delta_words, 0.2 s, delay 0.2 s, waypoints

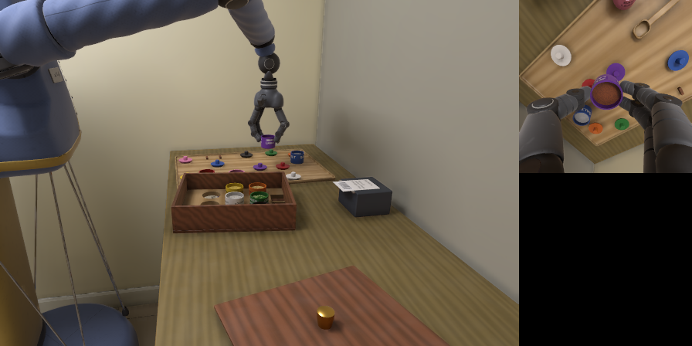R 37 341 1345, 1 100 0, -89 1 45, 45, tips 0 -34 176, 15 33 178, -15 33 178. Base. Camera 475, 0 34 94, 100 -1 0

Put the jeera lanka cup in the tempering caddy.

R left 22 up 3 near 98 ccw 1 close 14t500514497i500490498m500489498 B500500500
